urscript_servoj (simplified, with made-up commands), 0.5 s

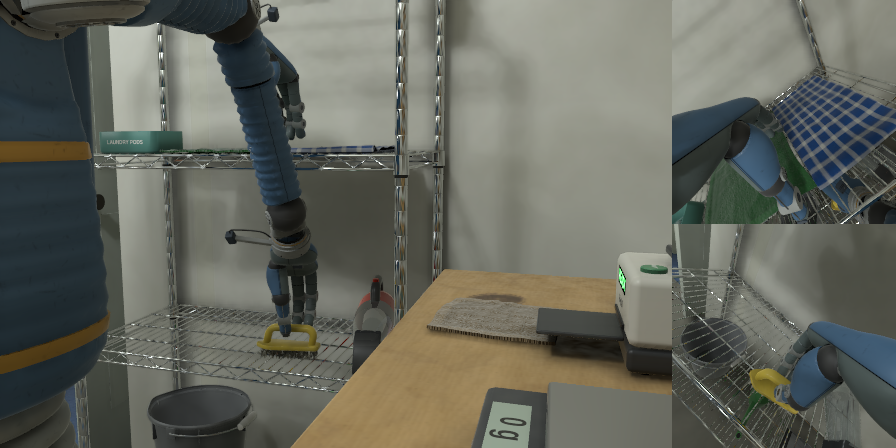R joints 100 -18 -5 77 148 -18 -149, 771 -62 719, 0 0 -100, 92 39 0, 18, tips 27 54 197, 37 99 199, 7 96 199, -22 94 194. L joints 126 6 52 81 95 52 -107, 801 -24 1168, 0 0 -100, -100 0 0, 154, tips 26 17 196, 37 -167 199, 7 -168 200, -22 -169 194. Torso joints 335. Camera -446 -829 1145, 88 46 -13, 46 -89 -1
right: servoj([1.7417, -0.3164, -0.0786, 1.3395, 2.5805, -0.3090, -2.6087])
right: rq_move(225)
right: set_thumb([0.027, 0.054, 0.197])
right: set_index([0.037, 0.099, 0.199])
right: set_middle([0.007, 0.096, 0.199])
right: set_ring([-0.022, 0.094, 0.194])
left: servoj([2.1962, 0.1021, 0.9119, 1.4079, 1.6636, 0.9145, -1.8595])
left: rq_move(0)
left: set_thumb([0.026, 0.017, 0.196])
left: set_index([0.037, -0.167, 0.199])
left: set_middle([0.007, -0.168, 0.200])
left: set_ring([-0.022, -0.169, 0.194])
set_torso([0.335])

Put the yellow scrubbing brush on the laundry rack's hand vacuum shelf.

right: servoj([1.7394, -0.3189, -0.0817, 1.3385, 2.5833, -0.3088, -2.6095])
right: rq_move(217)
right: set_thumb([0.027, 0.051, 0.198])
right: set_index([0.037, 0.103, 0.200])
right: set_middle([0.007, 0.100, 0.199])
right: set_ring([-0.022, 0.097, 0.194])
